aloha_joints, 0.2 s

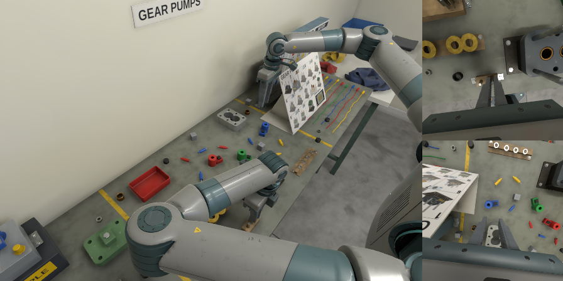R joints 105 45 -107 89 -79 84 40, 662 -322 171, 0 0 -100, -3 100 0, 34. L joints 86 31 -101 134 77 -83 104, 404 100 40, 0 -1 -100, 0 -100 1, 8. Torso joints 719. Base. Camera 271 525 777, 45 -56 -69, -76 -65 4
[1.493, 0.542, -1.770, 2.347, 1.347, -1.444, 1.823, 0.07, 1.833, 0.788, -1.861, 1.552, -1.384, 1.471, 0.700, 0.26, 0.719, 0.000, 0.000, 0.000]

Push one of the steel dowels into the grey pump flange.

[1.521, 0.543, -1.748, 2.358, 1.390, -1.456, 1.827, 0.00, 1.833, 0.789, -1.861, 1.553, -1.384, 1.471, 0.700, 0.26, 0.719, 0.000, 0.000, 0.000]
